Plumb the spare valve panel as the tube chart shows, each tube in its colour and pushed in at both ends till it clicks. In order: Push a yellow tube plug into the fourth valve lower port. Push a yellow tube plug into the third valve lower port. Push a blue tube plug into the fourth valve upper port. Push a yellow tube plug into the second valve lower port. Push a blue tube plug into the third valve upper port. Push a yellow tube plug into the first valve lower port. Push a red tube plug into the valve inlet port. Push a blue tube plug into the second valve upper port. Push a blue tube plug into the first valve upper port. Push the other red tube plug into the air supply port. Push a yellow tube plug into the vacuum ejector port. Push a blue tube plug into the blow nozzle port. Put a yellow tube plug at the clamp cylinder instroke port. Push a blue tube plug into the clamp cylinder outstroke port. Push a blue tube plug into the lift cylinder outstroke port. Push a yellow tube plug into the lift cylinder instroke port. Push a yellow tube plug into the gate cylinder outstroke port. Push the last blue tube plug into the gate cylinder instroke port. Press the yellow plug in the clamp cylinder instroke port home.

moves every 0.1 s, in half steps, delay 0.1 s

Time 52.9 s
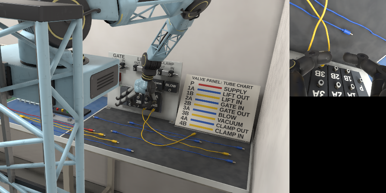C520 R500643599483597519402486485020t500477658i530625657m500520660r470624658e539498505

R488528472504440499500
R488538472506440499500e529564472
R488542474506440499500
R491540477506448501500
R494530484506460501500
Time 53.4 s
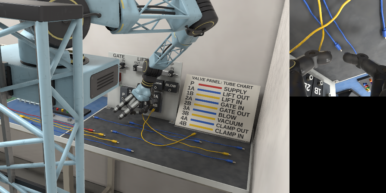C520 R497651592476596512424489436020t500477658i530625657m500520660r470624658e546512498

R497520489504474501500
hold
hold
hold
R498500501500502500500m500501500
R495500511500512500500t500498500m500503500
